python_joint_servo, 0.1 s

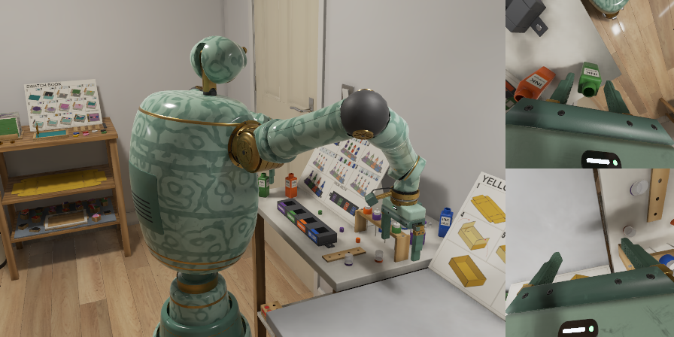R joints 5 117 -26 121 118 -60 53, 336 -470 105, 1 0 -100, 27 96 1, 110. L joints 100 50 -108 119 109 -88 123, 417 207 67, -1 -1 -100, -45 89 -1, 56. Torso joints 299. Base. Camera -577 -1112 691, 55 77 -33, 81 -59 -3
right.servo_j([0.093, 2.045, -0.462, 2.104, 2.064, -1.047, 0.919])
right.gripper.move(0.110)
left.servo_j([1.753, 0.864, -1.890, 2.084, 1.899, -1.543, 2.154])
left.gripper.move(0.056)
torso.move(0.299)
base.move(0.000, 0.000, 0.000)

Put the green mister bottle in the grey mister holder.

left.servo_j([1.731, 0.860, -1.894, 2.079, 1.865, -1.526, 2.153])
